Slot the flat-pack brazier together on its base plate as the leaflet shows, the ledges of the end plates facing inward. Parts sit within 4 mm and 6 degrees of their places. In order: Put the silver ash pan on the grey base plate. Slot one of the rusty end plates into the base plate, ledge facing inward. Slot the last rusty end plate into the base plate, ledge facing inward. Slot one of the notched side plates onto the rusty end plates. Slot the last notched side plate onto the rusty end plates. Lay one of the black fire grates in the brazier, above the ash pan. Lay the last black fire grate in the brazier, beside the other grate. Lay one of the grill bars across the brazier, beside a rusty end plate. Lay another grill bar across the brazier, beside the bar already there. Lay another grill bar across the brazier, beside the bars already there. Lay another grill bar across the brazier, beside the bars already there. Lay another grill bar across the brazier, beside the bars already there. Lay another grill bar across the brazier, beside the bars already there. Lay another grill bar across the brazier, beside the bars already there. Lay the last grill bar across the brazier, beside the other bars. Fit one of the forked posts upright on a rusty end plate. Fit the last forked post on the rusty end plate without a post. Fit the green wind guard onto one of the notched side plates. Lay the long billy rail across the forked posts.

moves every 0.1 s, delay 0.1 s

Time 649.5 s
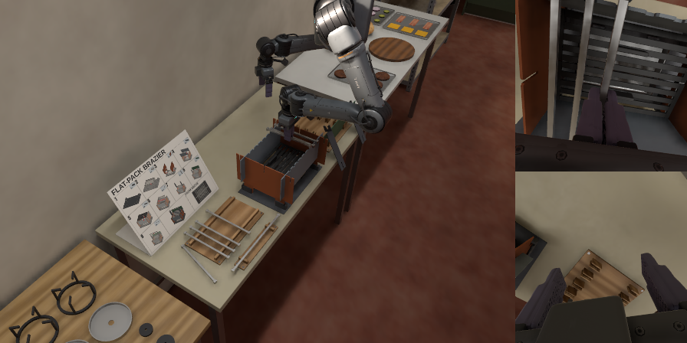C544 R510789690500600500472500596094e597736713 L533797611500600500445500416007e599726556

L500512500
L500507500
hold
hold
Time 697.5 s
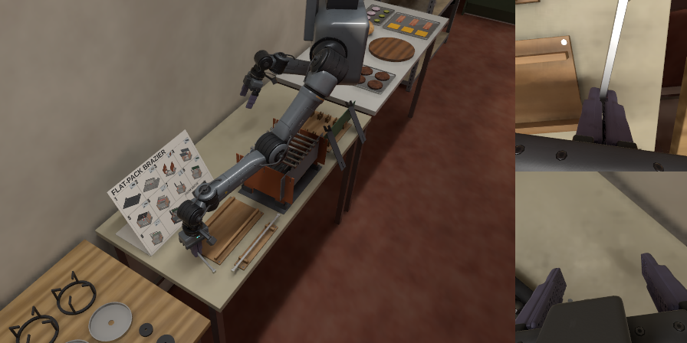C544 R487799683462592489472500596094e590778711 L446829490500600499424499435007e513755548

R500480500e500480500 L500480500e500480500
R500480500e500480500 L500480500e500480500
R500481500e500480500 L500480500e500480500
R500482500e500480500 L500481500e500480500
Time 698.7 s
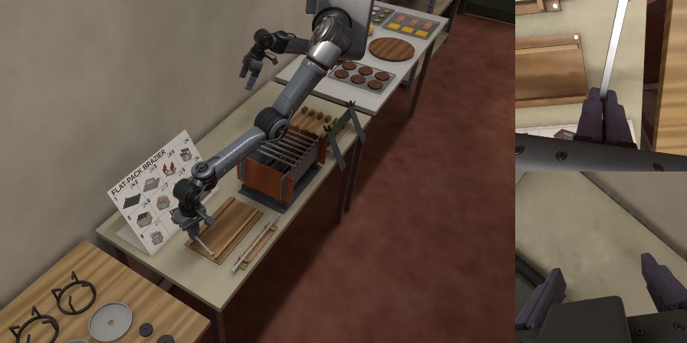C544 R486775683462592489472500596094e591752711 L446805490500600499424499435007e513728548

L499499500
L499499500
hold
L502494503
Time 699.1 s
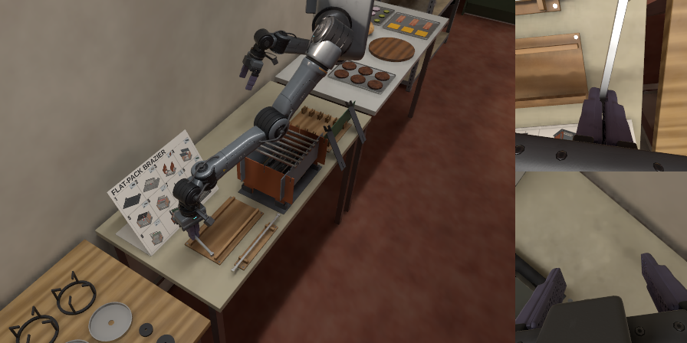C544 R487775683462592489472500596094e591752711 L446805490500600499424499435007e513728548

L506484508500500501500
L512480516499499502500
L519482526497497504500
L523485534497497506500
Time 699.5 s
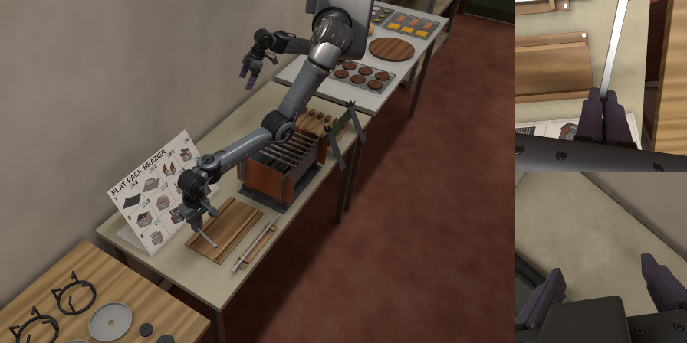C544 R487775683462592489472500596094e591752711 L450798495497600497425496434007e519736553

L527488538497497507500
L528490539496496507500
L528493540496496507500
L528494540497496507500
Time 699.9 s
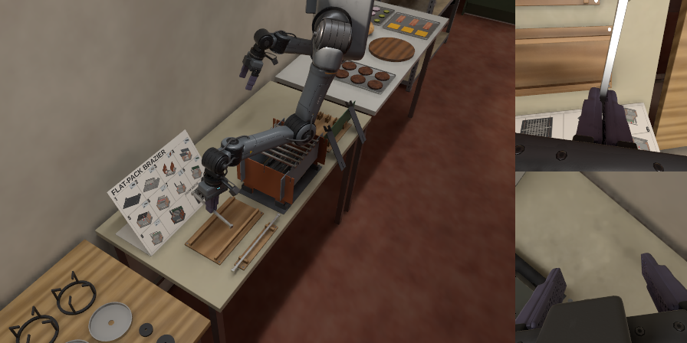C544 R487775683462592489472500596094e591752711 L462793512486599491430483430007e539750568

L529495540498496505500
L529496541499497503500
L529496541500497502500e545501512
L530497541502497500500e544498504
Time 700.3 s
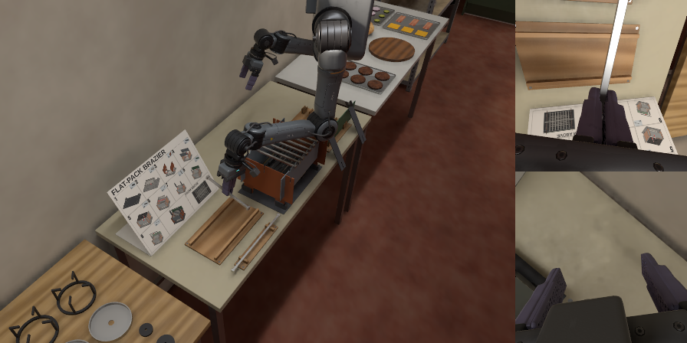C544 R487775683462592489472500596094e591752711 L475790530479597487436476427007e560754580

L531498541503496498500
L531499541503496496500
L531499542504497495500
L532500542505497493500
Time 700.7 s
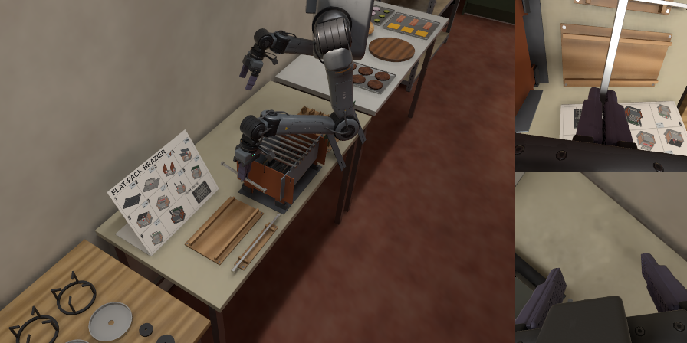C544 R487775683462592489472500596094e591752711 L489789549483598489440481423007e580752578

L532501542506496492500
L532501542506496492500
L532503542505497492500
L529506538504498493500
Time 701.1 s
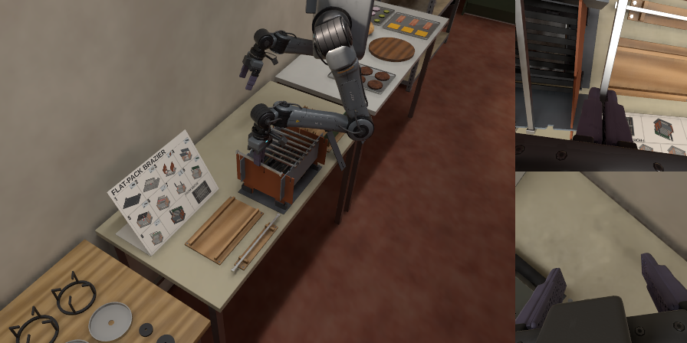C544 R487775683462592489472500596094e591752711 L503789568494600497443494418007e593748572

L523509530503498496500e514492493
L515509520e510494495
L506505508e505498499
Le500500501
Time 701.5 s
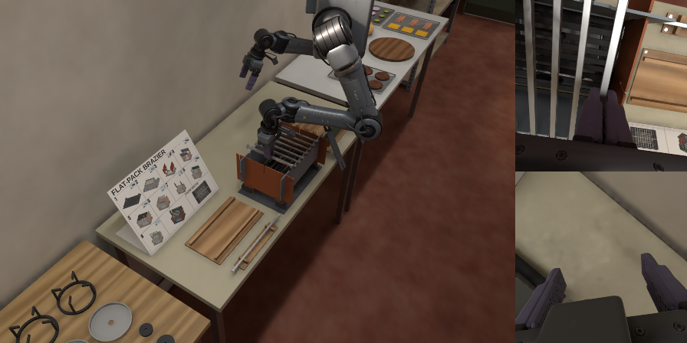C544 R487775683462592489472500596094e591752711 L512793579499600500444500417007e600744568

L500500500
hold
L500501500500500499500
L499505500
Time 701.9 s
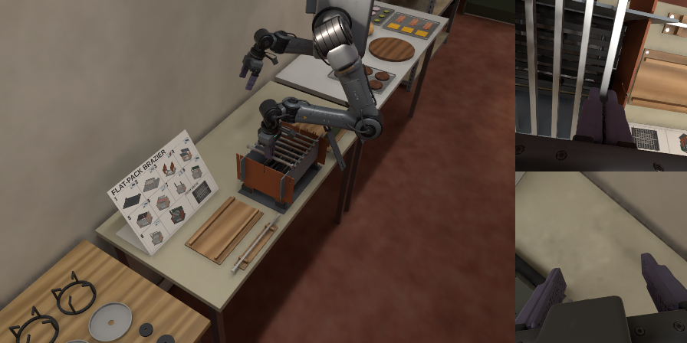C544 R487775683462592489472500596094e591752711 L512793579500600500444500417007e600744569

L499508500
L500510500499499500500
L500511499
L500511499
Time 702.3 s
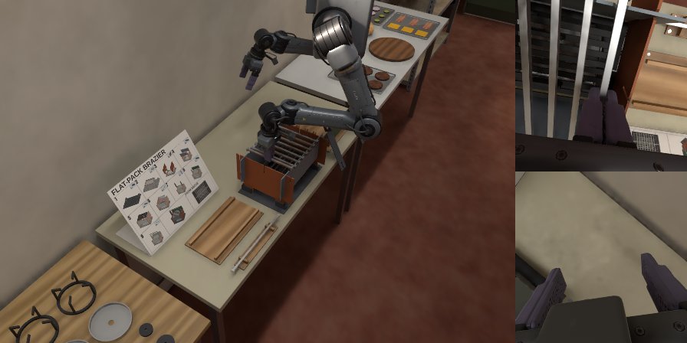C544 R487775683462592489472500596094e591752711 L512797579500600499445499416007e599744570

L501510501
L501505500
hold
hold
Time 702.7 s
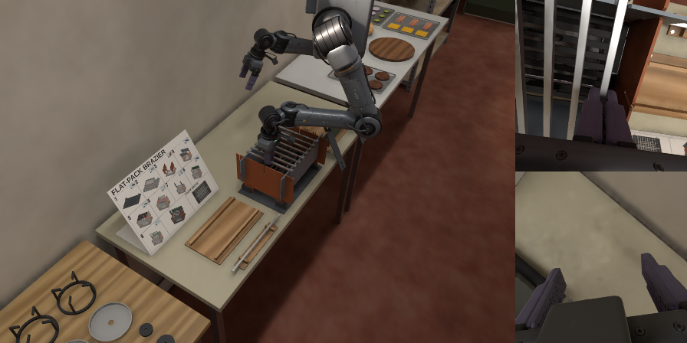C544 R487775683462592489472500596094e591752711 L512800579500600499445499416007e600745572

hold
L500501500500500500515
hold
hold
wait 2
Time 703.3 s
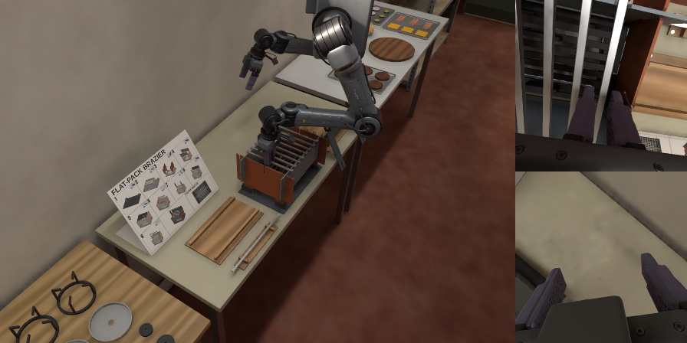C544 R487775683462592489472500596094e591752711 L512800579500600499445500416022e600745573

hold
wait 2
L495489500500505500500
L490479499499512501500
L481481498498523504500
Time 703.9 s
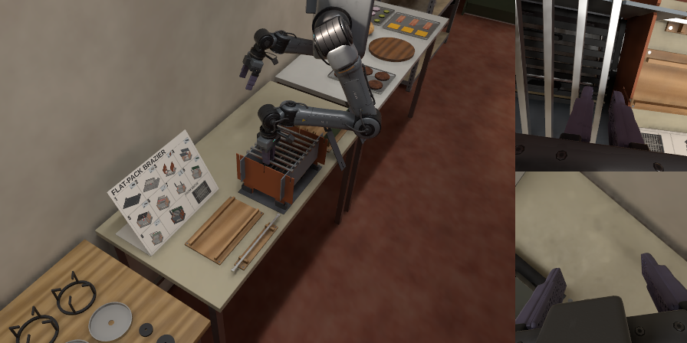C544 R487775683462592489472500596094e591752711 L511797579500600499441499420022e599745571

L475487499498533505500
L471490500497537505500
L470492498495538505500
L470493497494539505500
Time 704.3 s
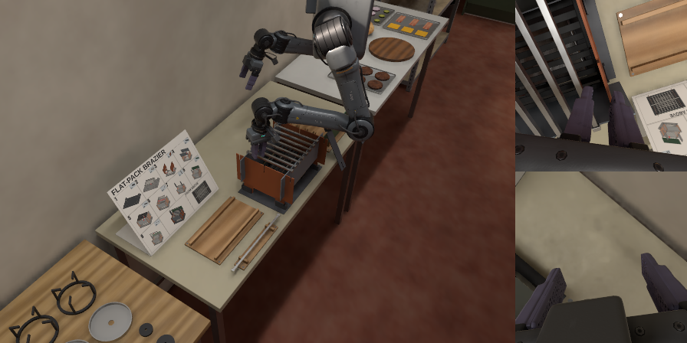C544 R487775683462592489472500596094e591752711 L499791579491600497409491459022e593747571

L470494498494539505500
L470495499493538505500
L470496498491537504500
L470496498490537504500
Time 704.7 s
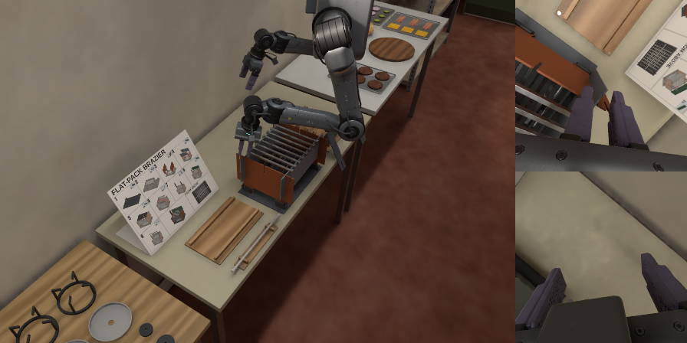C544 R487775683462592489472500596094e591752711 L486789578482598494403483518022e586751575

L469495498490537504500
L470495498489537503500
L470495498488537503500
L469495497487537503500
